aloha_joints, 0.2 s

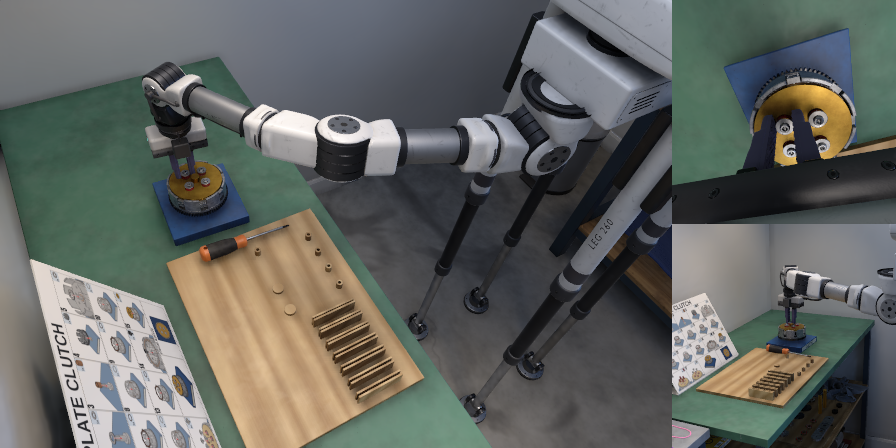R joints 12 94 99 51 82 86 33, 783 -414 104, 1 0 -100, -100 10 -1, 19. Torso joints 669. Base. Camera 932 410 933, -35 -52 -78, -87 49 7
[0.215, 1.639, 1.721, 0.885, 1.427, 1.494, 0.577, 0.17, 0.669, 0.000, 0.000, 0.000]

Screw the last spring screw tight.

[0.219, 1.644, 1.732, 0.876, 1.416, 1.492, 0.225, 0.31, 0.669, 0.000, 0.000, 0.000]
